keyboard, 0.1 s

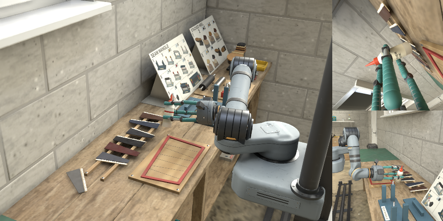R 32 746 1480, -94 13 30, 11 99 -7, 51. Base. Camera 855, 1 45 89, 100 -3 0

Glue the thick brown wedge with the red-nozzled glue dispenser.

> d14 f1 w14 i6 e1 l2 x4
